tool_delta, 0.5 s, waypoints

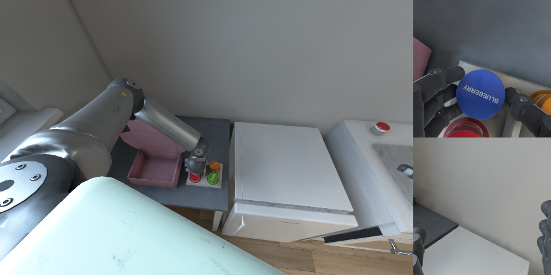R 536 322 193, -38 7 92, 89 -24 38, 126, tips 0 -75 145, 23 74 147, 0 74 147, -23 74 147. L -53 747 402, -6 88 46, 99 0 13, 49, tips 0 33 145, 23 -28 146, 0 -34 147, -23 -27 146. Base. Head 26 52. Camera 786, 0 79 61, 100 0 0

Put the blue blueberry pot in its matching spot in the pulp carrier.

R500500500500500500500 L512504473499497502518t500511499i500488500m500490499r500487500 B500500500 E500500
